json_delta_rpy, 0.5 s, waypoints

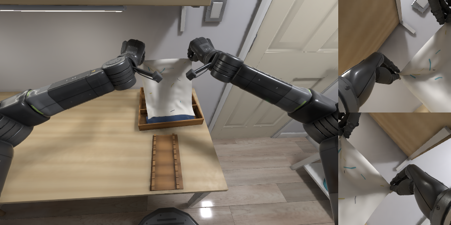R 710 -134 291, 78 7 -62, 57 33 75, 0, tips 15 40 125, 21 53 126, 4 49 127, -12 47 122, -28 49 110. L 693 87 291, 78 7 -62, -62 23 -75, 0, tips 14 -38 125, 23 -50 126, 3 -50 126, -12 -47 122, -28 -49 109. Base. Head -3 36. Camera 169 -5 498, 69 -4 -72, -5 -100 1

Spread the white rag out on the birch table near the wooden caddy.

{"right": {"position": {"x": 17.5, "y": 1.0, "z": 0.4}, "rotation": {"roll": 0.0, "pitch": -0.2, "yaw": -0.1}, "thumb": {"thumb_x": 1.1, "thumb_y": 14.4, "thumb_z": -4.4}, "index": {"index_x": -0.8, "index_y": -8.2, "index_z": -2.9}, "middle": {"middle_x": 0.4, "middle_y": -5.2, "middle_z": -2.6}, "ring": {"ring_x": 0.0, "ring_y": 0.7, "ring_z": -0.8}, "little": {"little_x": 0.1, "little_y": 0.0, "little_z": 0.0}}, "left": {"position": {"x": 16.4, "y": 1.7, "z": 0.2}, "rotation": {"roll": -0.1, "pitch": -0.2, "yaw": -0.1}, "thumb": {"thumb_x": 2.2, "thumb_y": -13.8, "thumb_z": -4.6}, "index": {"index_x": -1.9, "index_y": 8.9, "index_z": -3.3}, "middle": {"middle_x": 0.3, "middle_y": 1.7, "middle_z": -0.7}, "ring": {"ring_x": 0.0, "ring_y": 0.1, "ring_z": 0.0}, "little": {"little_x": 0.2, "little_y": 0.1, "little_z": 0.0}}, "base": {"forward": 0.0, "left": -0.1, "turn_left": 0.0}, "head": {"pan": 0.0, "tilt": 0.1}}
